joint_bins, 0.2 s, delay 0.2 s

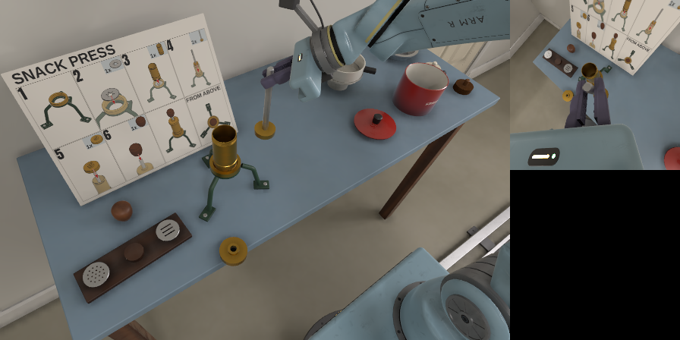R joints 12 5 8 122 62 46 62, 520 80 318, 56 58 -60, 72 -69 1, 11. Torso joints 482. Camera 171 380 678, 46 -37 -81, -58 -82 5

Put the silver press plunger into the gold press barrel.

126 125 129 128 125 128 133 0 128
